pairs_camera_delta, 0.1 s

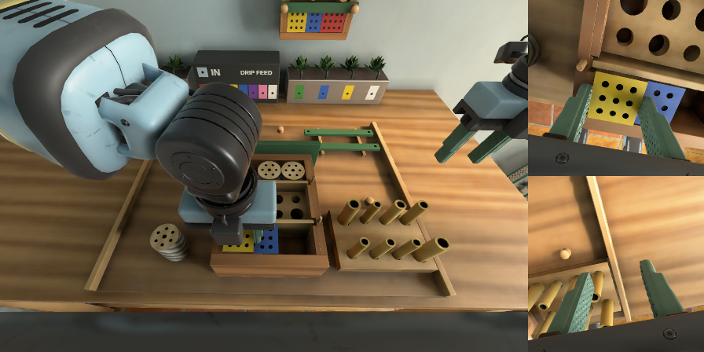R 341 -37 367, 0 60 80, 100 1 -1, 49. L -41 95 345, 0 60 80, 100 1 -1, 49. Base. Head 0 53. Camera 436, 0 -60 -80

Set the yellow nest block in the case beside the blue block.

R: position x=+0 y=+0 z=+0 | L: position x=+0 y=+0 z=+0 rotation rx=+0.1 ry=+0.0 rz=+0.0 grip=+15 | base forward=+0 left=+0 turn_left=+0.0
